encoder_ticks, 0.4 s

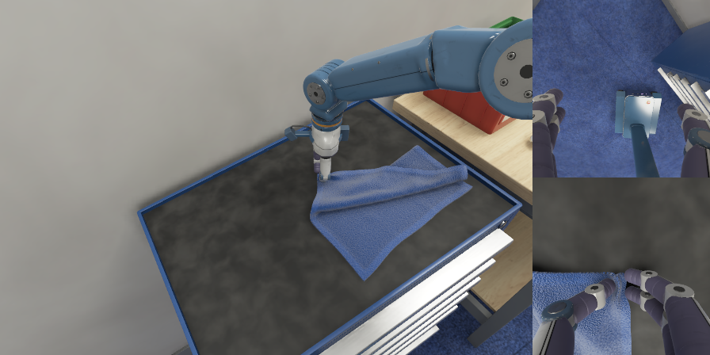R joints 117 44 53 -18 -57 46, 567 -596 978, 5 2 -100, 22 -98 -1, 10, tips 0 -15 145, 12 12 147, -12 12 147. L joints 136 0 57 0 -78 90, 660 226 1215, 1 0 -100, 0 -100 0, 126, tips 0 75 145, 12 -74 147, -12 -74 147. Torso joints 819. Camera 484 -80 1584, 26 -60 -76, -96 -25 -13
3382,2553,2648,1839,1405,2573,10,0,-15,145,12,12,147,-12,12,147,3598,2048,2699,2049,1166,3071,126,0,75,145,12,-74,147,-12,-74,147,819

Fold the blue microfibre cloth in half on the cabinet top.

3372,2551,2641,1844,1406,2572,0,0,-12,145,12,3,147,-12,3,147,3594,2046,2693,2049,1162,3072,126,0,75,145,12,-74,147,-12,-74,147,818
